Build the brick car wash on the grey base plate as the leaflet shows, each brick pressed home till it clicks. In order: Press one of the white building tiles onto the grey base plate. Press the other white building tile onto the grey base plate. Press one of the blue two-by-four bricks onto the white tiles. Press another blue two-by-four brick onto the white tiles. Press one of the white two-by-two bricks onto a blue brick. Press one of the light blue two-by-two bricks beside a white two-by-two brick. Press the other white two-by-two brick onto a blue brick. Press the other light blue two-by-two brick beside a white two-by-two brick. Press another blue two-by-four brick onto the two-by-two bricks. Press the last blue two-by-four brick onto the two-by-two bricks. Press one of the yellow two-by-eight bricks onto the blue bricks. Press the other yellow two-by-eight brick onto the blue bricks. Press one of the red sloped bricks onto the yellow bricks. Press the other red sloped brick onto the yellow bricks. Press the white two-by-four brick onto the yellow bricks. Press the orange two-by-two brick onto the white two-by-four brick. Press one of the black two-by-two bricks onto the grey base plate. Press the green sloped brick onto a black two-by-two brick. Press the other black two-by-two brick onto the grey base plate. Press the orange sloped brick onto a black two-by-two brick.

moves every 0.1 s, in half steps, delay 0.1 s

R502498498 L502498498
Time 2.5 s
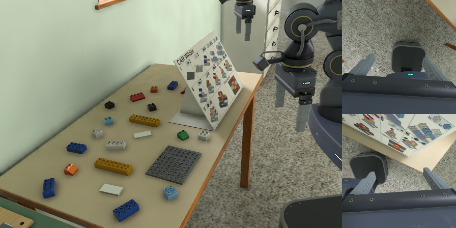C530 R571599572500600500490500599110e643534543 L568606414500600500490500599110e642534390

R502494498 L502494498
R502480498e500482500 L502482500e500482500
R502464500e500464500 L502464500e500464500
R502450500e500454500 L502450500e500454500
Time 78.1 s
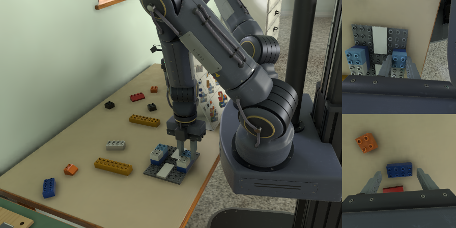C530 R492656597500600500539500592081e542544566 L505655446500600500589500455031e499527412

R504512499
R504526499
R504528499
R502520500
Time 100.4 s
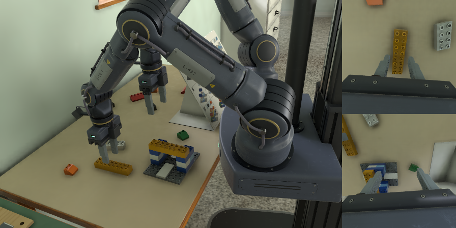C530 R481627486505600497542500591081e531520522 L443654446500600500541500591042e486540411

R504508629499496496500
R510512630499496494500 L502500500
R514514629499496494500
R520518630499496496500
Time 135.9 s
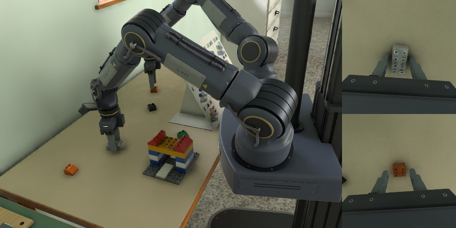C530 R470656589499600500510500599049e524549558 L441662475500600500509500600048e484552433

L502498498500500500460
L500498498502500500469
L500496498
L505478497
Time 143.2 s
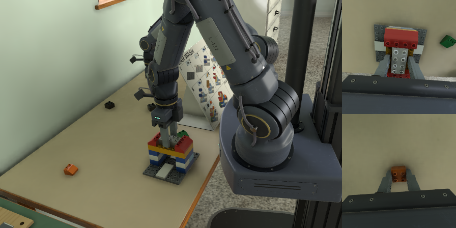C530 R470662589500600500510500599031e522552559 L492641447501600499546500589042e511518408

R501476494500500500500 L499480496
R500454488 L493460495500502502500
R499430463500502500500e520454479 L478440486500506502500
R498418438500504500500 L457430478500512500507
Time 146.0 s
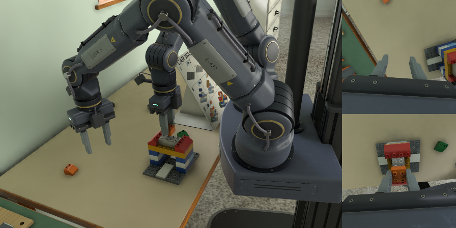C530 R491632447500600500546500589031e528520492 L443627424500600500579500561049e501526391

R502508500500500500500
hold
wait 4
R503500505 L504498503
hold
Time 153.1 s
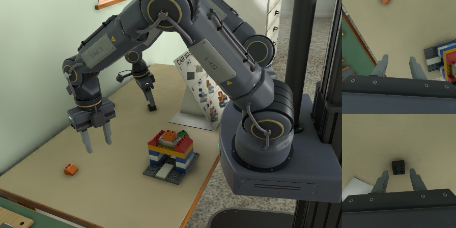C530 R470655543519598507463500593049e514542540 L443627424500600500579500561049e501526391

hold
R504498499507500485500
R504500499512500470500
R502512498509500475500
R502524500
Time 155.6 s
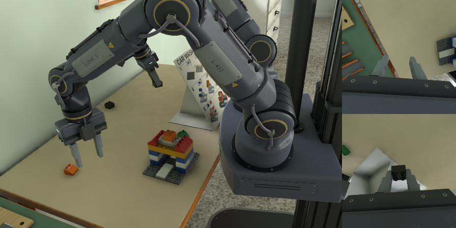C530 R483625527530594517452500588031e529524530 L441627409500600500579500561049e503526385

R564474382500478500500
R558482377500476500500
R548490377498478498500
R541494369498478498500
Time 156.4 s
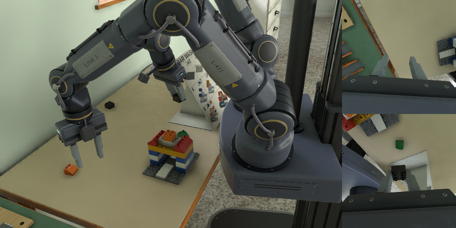C530 R501620475524594526427500568031e526521508 L441627409500600500579500561049e503526385

R495514367500478500500
R487518367498478502500
R480522370498478502500
R475530375498480502500
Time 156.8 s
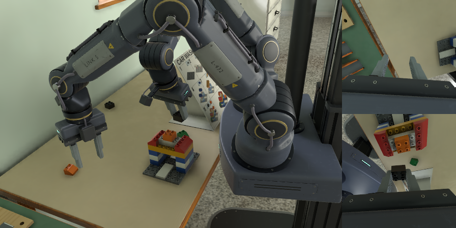C530 R500624447520594529417500555031e517529487 L441627409500600500579500562049e503526385

R476554402500484500500
R480582433500490500500
R488602467498494502500
R496608491
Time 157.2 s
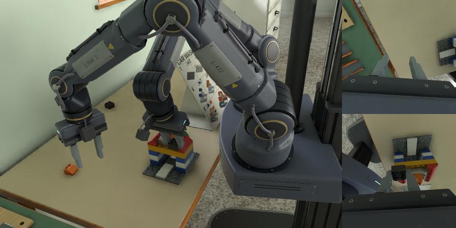C530 R495637428517593532412500547031e510543470 L441627409500600500579500562049e503526385

R499592504
R499568504
R500540502
R500522502
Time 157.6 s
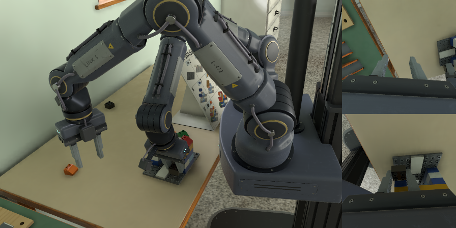C530 R495654427516594531411500546031e507550466 L441627409500600500579500561049e503526385

R502508502
hold
R502500500
hold
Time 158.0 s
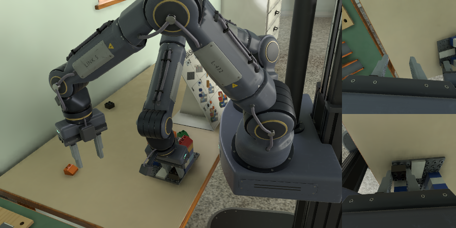C530 R495656428516594531411500546031e506551466 L441627409500600500579500562049e503526385

hold
R502502502
R502506502
R502510502
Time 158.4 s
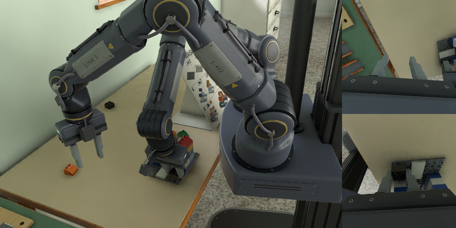C530 R495657428516594531411500546031e506552466 L441627409500600500579500562049e503526385

R500512500
R502508498
R506502499
R506502503e495502505
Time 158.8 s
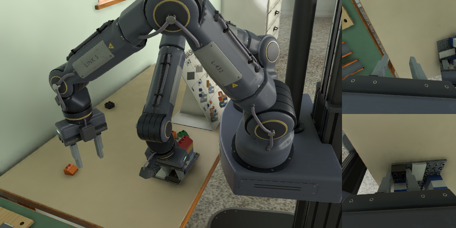C530 R495658427516593532411500546031e506553465 L441627409500600500579500561049e503526385

R503502507
R499502504
R498504500
R500506498
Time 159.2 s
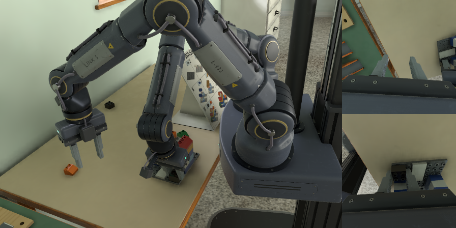C530 R495659428517594531411500546031e505553465 L441627409500600500579500562049e503526385

R502512500
R504516503
R504516503
hold
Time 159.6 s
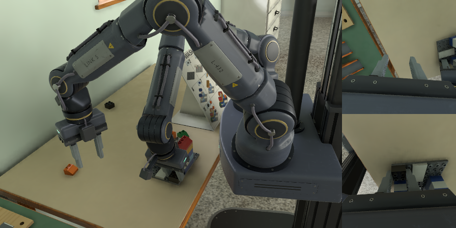C530 R495659427516594531411500546031e505554465 L441627409500600500579500561049e503526385

hold
R504508503
R504504503
R504502503
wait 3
R502498500
hold
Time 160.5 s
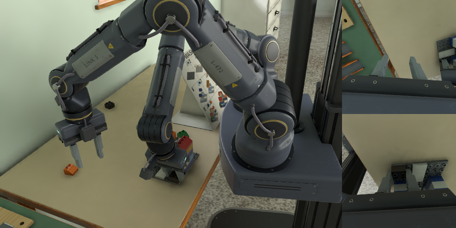C530 R495659427516594531411500546031e505553465 L441627409500600500579500561049e503526385

hold
hold
R502498502500500500511
hold
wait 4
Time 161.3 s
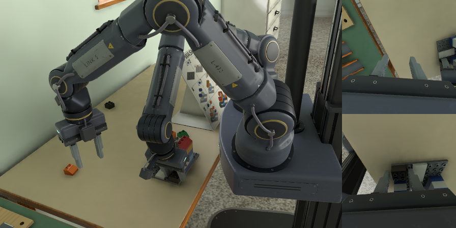C530 R495659428516594531411500546042e505553465 L441627409500600500579500562049e503526385

R502492500
R502474502500502502500
R498448508498504502500
R489420516498506502500
R478400528496512501507
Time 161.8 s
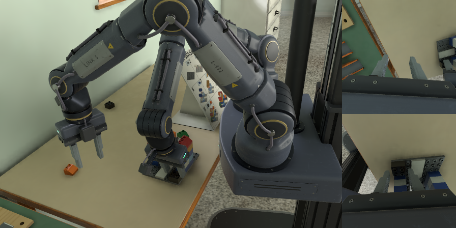C530 R494652428516594530412500548042e507547470 L441627409500600500579500561049e503526385

R465398544495520503500
R454406560493528505500
R443418575493534507500
R437430584493538507500 L505496507
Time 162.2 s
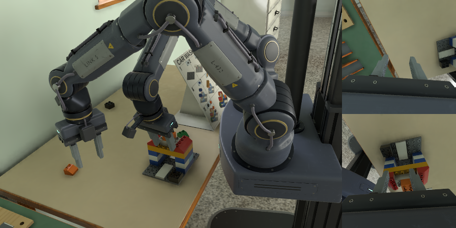C530 R486632438518596523421500561049e510535485 L441627409500600500579500561049e503526385

R434444589492540509500 L517488519
R430456597492542509500 L532484537
R430466599492542511500 L549486560
R429474604493544513500 L564494580
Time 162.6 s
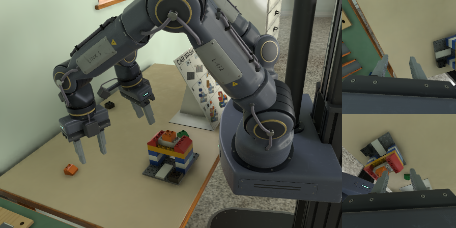C530 R471621457517598512442500581049e513530501 L445625414500600500579500562049e506523387

R431482605493544513500 L572500591
R432488607495544513500 L576506594
R434496609495544513500 L576510594
R436500610497546514500 L576514592
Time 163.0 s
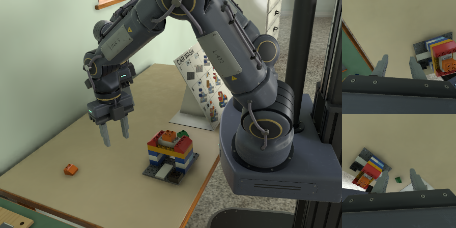C530 R456617479511599503471500596049e514530513 L459625433500600500579501562049e509520394

R438508612499544514500 L576518592
R437512614499544516500 L578522594
R444518611499544514500 L574524592
R446524612501544515500 L574526590
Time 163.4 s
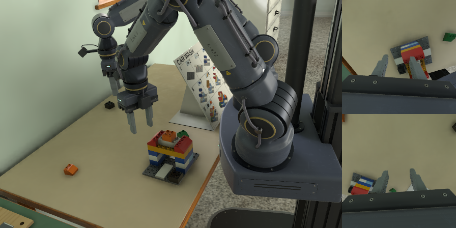C530 R443619503501600500504500600049e513533521 L475630453500600499579501562049e508520405

R447530614503544515500 L572532589
R449534614505542515500 L572538589
R454542611506540513500e474544532 L569544585
R456550610506540511500 L566552580
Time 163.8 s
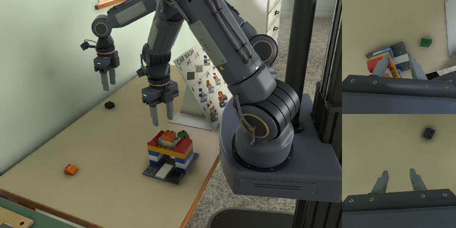C530 R432626527492600503534500594049e509540527 L490637472500600499579501562049e508523423

R461562609506540511500 L558560570
R465570595506536511500 L545562553
R473580578506528509500 L529558530
R481578555505520505500 L512544512
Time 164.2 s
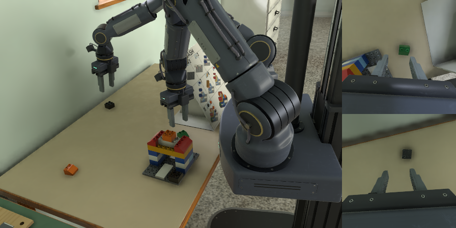C530 R423640549486599510559500581049e502552532 L501650485500600499579501561049e508530439

R492570531504512503500 L504528503
R496552511 L502514498
R500530500 L502504498
R500516498
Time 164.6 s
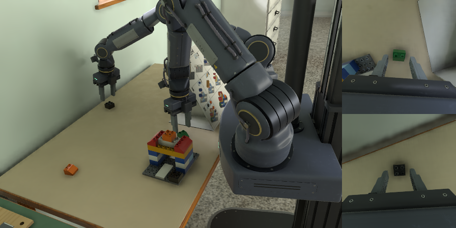C530 R421654555485598512564500577049e498561533 L501655486500600500579500562049e507532442

hold
hold
R503496496
hold
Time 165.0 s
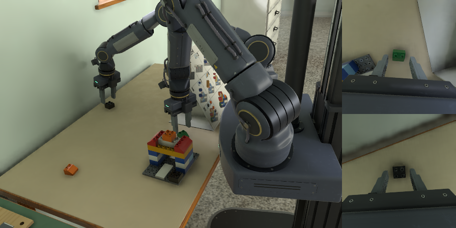C530 R421655555485598512564500577049e498561533 L501655486500600500579500562049e507532442

hold
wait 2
L501500496
hold
L501500496
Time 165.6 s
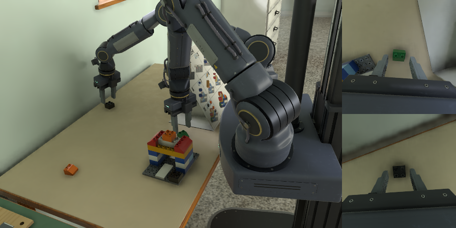C530 R421655555485598512564500577049e498561533 L501655486500600500579500561049e507532442

hold
hold
L500514498500502500500
L503526496
L503530496
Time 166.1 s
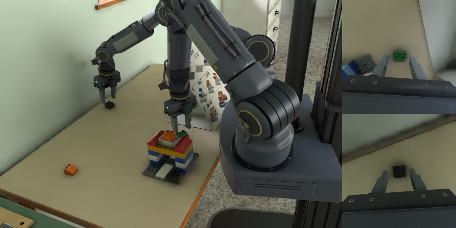C530 R421655555485598512564500577049e498561533 L501658486500600500579500561049e507534444

L502522498
L500514498
L500506500500500500460
L502502498500500500460
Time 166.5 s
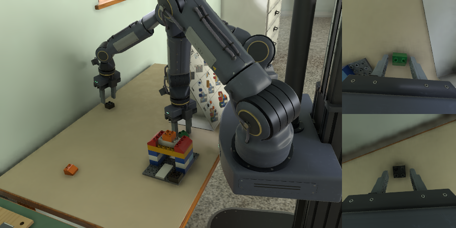C530 R421655555485598512564500577049e498561533 L501662486500600500579500561049e506536446

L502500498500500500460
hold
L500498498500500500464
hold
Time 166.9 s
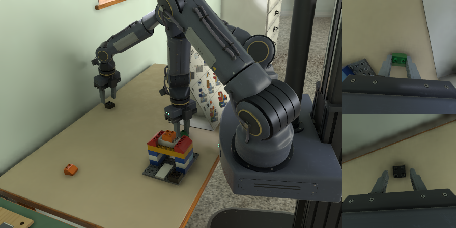C530 R421655555485598512564500577049e498561533 L501662486500600499579500561031e506536446

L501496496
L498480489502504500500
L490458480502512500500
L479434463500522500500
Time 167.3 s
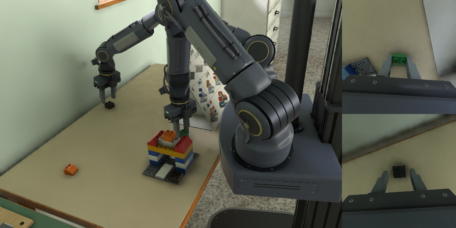C530 R421655555485598512564500577049e498561533 L500658484500600500582500558031e506533442

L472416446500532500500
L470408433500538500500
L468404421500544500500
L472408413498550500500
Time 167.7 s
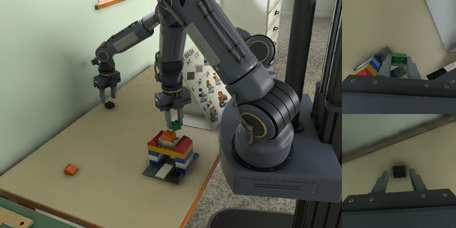C530 R421655555485598512564500577049e498561533 L494640471500600501594500534031e506523419

L477410406498554500500
L487418398498556500500
L497432391500560500500
L508462383500564500500
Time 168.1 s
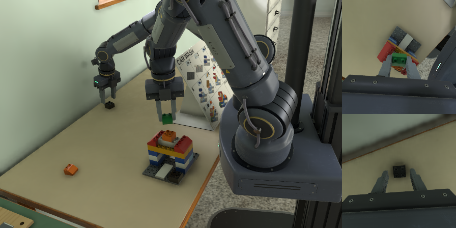C530 R421655555485598513564500577049e498561533 L490623450500600501600500494031e516516392

L516500385498562500500
L520550406498552500500
L519590432498536500500
R500500500 L512608461498522500500
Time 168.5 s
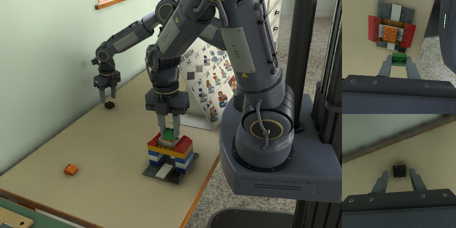C530 R421655555485598513564500577049e498561533 L494631430500600500591500458031e521516383

L507604483500510502500
L505586493
L504560499
L502538500500500500500
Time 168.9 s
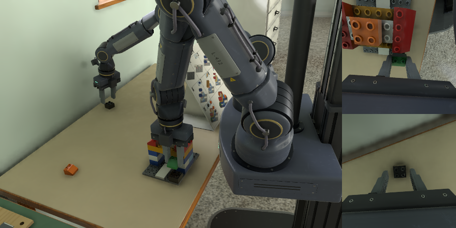C530 R421655555485598513564500577049e498561533 L495650428500600500589500454031e506523391

L502522500
hold
hold
hold
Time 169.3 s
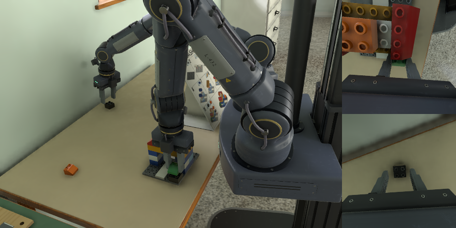C530 R421655555485598513564500577049e498561533 L495653428500600500589500454031e503524393

L502504498
L502508498502500500500
L502510498
L502510498
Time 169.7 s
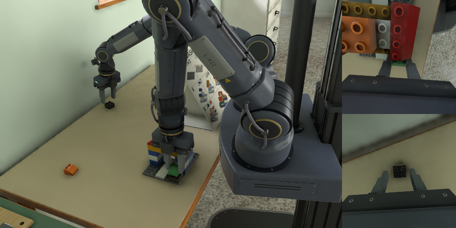C530 R421655555485598513564500577049e498561533 L495654428500600501589500454031e502525394

L503506496
L505502497
L504500501
L503500507
